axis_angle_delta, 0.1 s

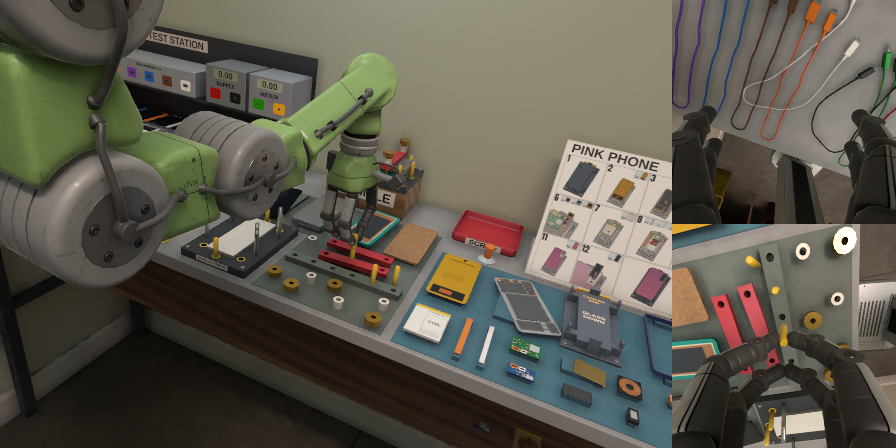R 564 -178 91, 1 0 -100, -100 5 -1, 4, tips 18 -10 146, 18 10 146, -18 6 146, -18 -6 146. L 497 479 146, 0 0 -100, 50 -87 0, 126, tips 18 74 147, 18 -74 147, -18 -74 147, -18 74 147. Base. Camera -100 -525 498, 77 43 -46, 54 -84 11

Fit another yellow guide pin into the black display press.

right position: -2.1 2.8 1.9; rotation: -0.01 0.03 1.00 16.5; gripper: 0.0; thumb: 0.0 0.9 -0.4; index: 0.0 -1.3 -0.5; middle: 0.0 -1.1 -0.6; ring: 0.0 1.1 -0.6
left position: 0.0 0.0 0.0
base: 0.0 0.0 0.0
